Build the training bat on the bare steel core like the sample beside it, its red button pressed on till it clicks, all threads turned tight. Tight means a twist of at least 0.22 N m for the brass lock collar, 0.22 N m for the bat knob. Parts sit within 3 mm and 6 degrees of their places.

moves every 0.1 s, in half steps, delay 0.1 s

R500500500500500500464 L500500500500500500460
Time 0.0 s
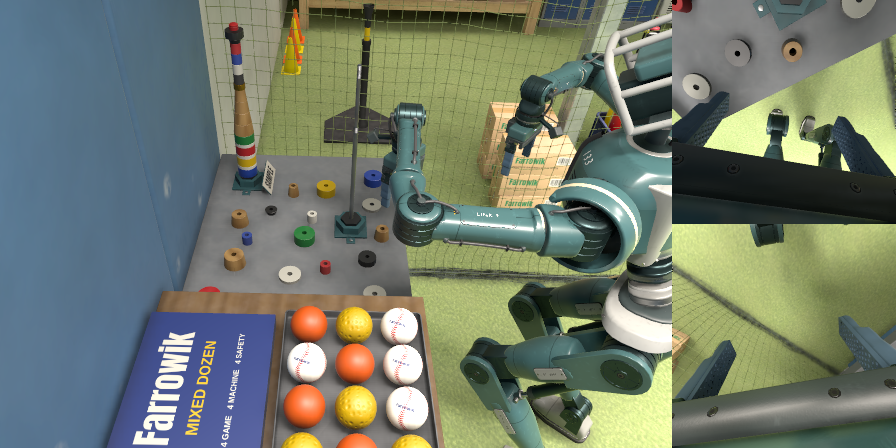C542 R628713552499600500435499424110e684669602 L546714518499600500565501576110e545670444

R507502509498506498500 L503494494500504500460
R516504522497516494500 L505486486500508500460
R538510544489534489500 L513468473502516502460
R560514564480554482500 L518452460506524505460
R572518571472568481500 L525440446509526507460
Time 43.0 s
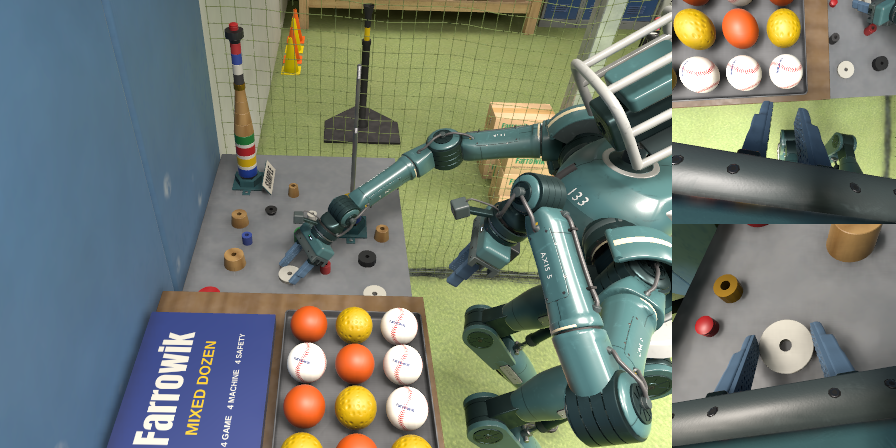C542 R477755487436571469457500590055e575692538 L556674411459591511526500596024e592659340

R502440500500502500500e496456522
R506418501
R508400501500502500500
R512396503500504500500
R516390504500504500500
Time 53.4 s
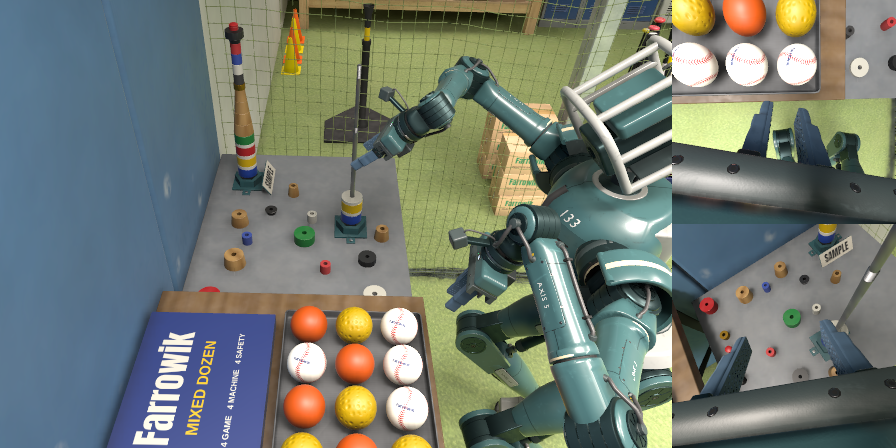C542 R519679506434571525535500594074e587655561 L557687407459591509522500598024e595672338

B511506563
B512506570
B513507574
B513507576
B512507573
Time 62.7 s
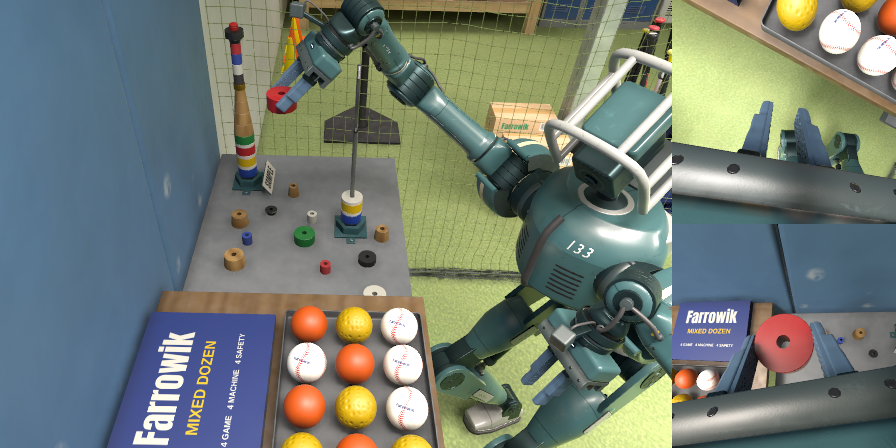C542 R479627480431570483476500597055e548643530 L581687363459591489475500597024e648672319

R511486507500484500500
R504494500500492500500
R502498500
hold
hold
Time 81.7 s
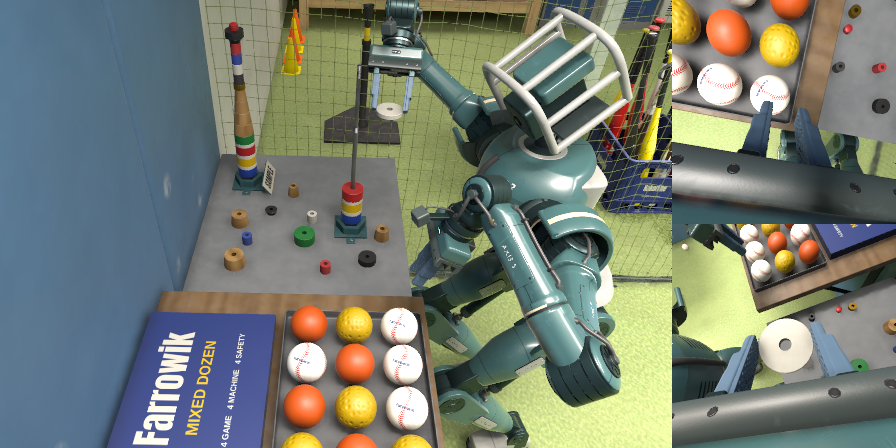C542 R534645506490571430401500514055e553655601 L543687422458591500501500600024e596672363

R467430577500492500500
R462438579500492500500
R456454580502494500500
R455470576502494500500
R460490560500490500500
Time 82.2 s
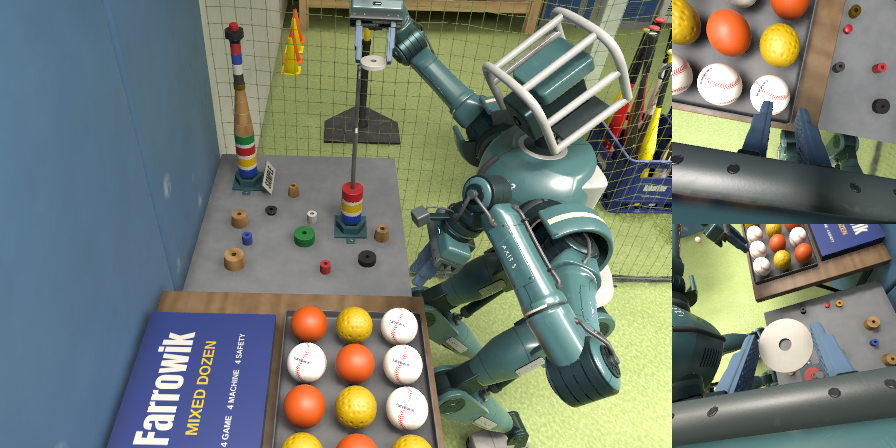C542 R524629527495571429400500506055e554652600 L543687422458591500501500600024e596672363

R470508539500488500500
R482518518502488500500
R492518503502490500500
R496512498
R498504500500498500500
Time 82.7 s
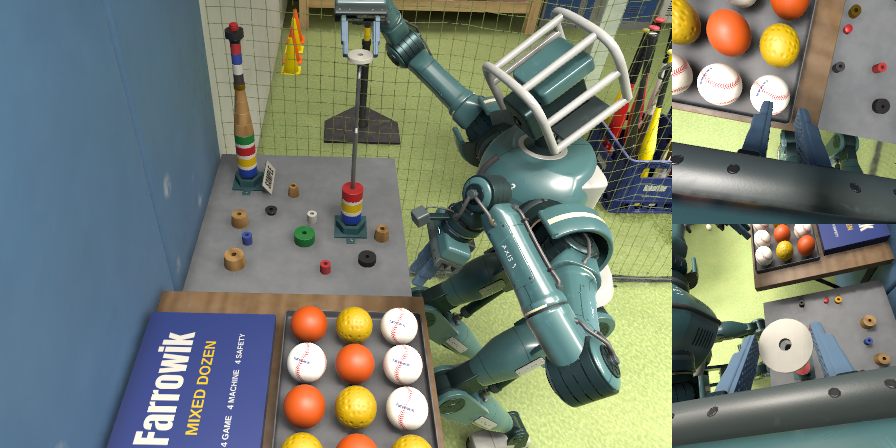C542 R519631534502571429400500496055e552654599 L543687422458591500501500600024e596672363

R500500500
hold
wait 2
R500508500
R500514498
R500516498
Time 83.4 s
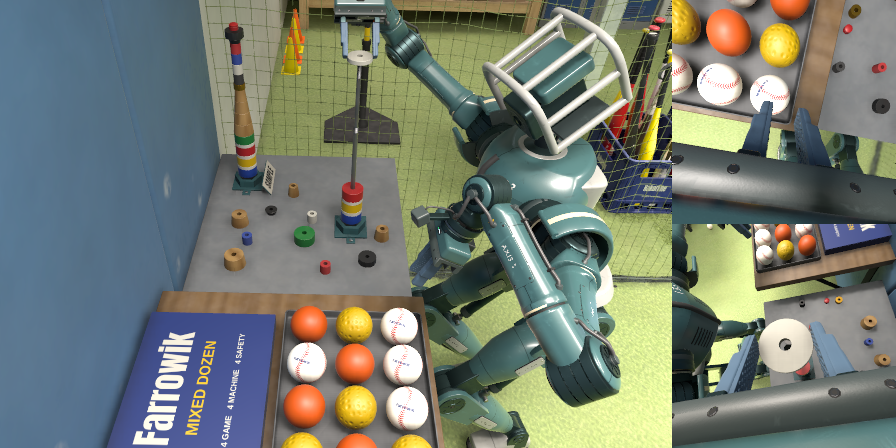C542 R519632534503571429400500496055e552654599 L543687422458591500501500600024e596672363

R500518498
R500524500
R500536502
R502560500e517534532
R502584498e526546543
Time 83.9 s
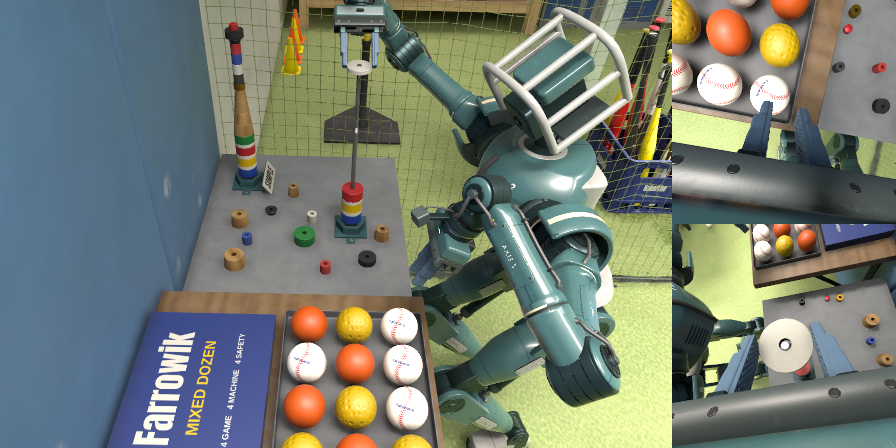C542 R519638534503571429400500496055e552659603 L543687422458591500501500600024e596672363

R502602498
R502610498
R502614498
R502616498
R502614498
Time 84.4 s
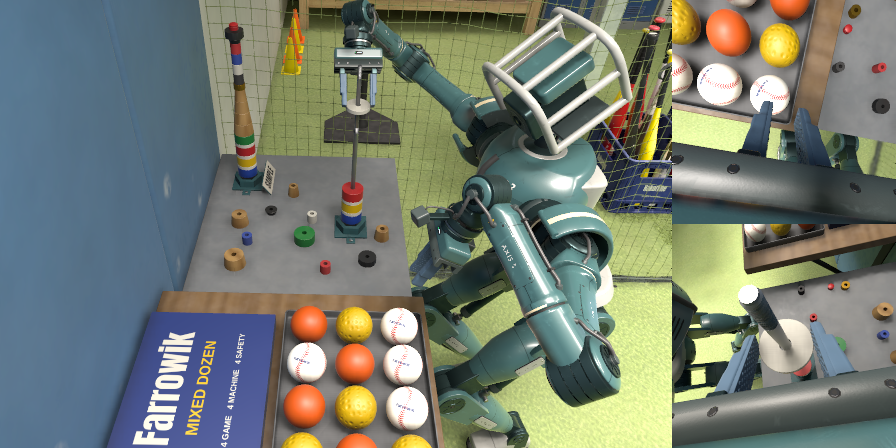C542 R519664533502571429400500496055e560672613 L543687422458591500501500600024e596672363

R502612498
R504614498
R504614498
R502616498
R502614498e527518515
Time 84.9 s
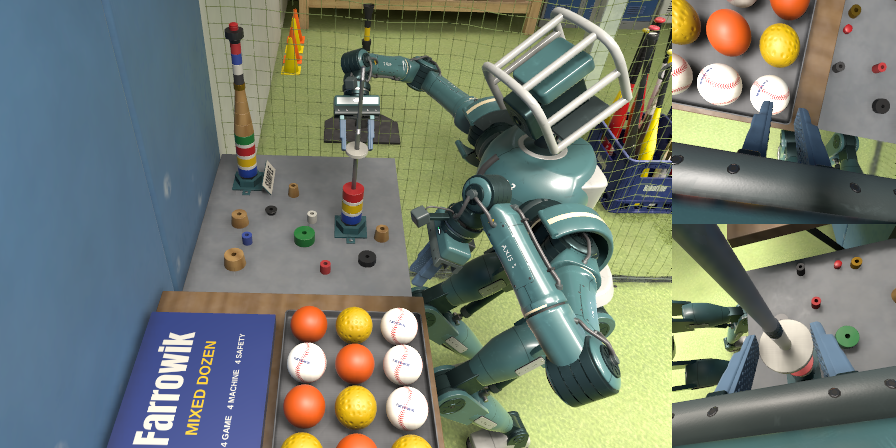C542 R520694533502571429400500496055e570683620 L543687422458591500501500600024e596672363

R502600498e519512508
R504582498e512508505
R502560498
R504538498500498498520
R504518496
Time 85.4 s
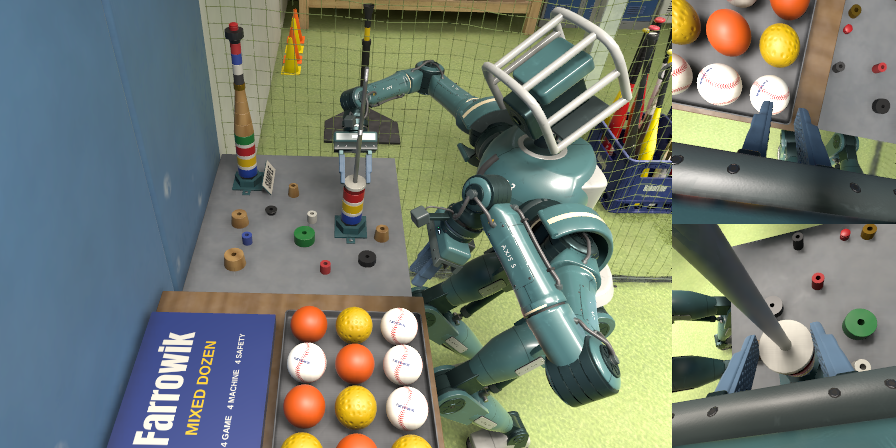C542 R520718533502571429400499497054e574686622 L543687422458591500501500600024e596672363

R504506496
hold
hold
hold
hold
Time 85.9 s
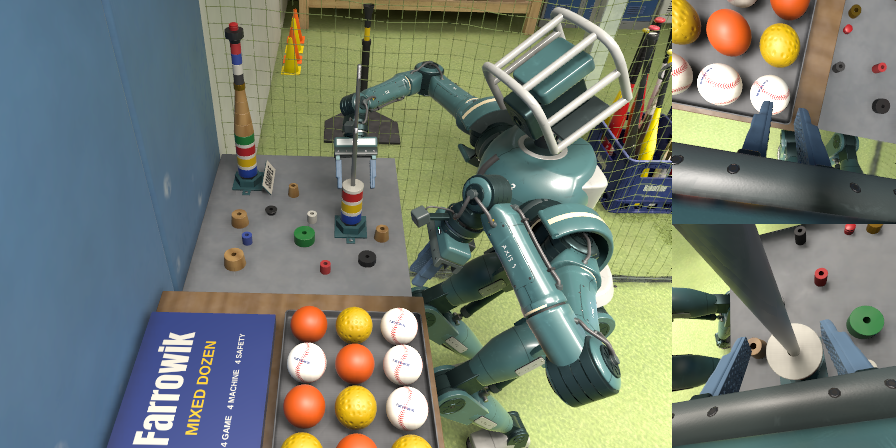C542 R521720532503571430400500496074e574687622 L543687422458591500501500600024e596672363

hold
R499496514
R495492528
R484488547
R470488559
